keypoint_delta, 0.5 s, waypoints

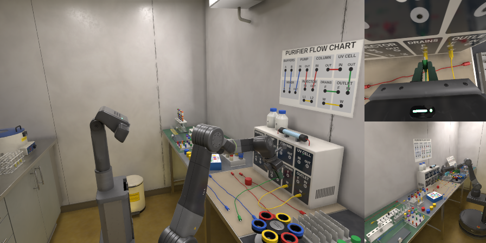R 493 565 1041, 47 87 14, 27 1 -96, 13. Base. Camera 683, -1 23 97, 100 4 0

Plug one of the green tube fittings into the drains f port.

R513498507504501483497500507 B500500500
